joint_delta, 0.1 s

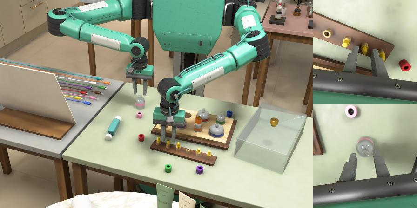R joints 91 44 -100 128 -96 82 -97, 433 -151 80, 0 1 -100, 2 -100 -1, 32. L joints 94 10 -109 65 101 -75 54, 703 25 54, 0 0 -100, 2 -100 0, 25. Torso joints 600. Base. Camera 1887 216 959, -83 -17 -53, -21 98 1

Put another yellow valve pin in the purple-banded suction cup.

R499500499500498499500500 L493499497498497506500500 T501 B500500500
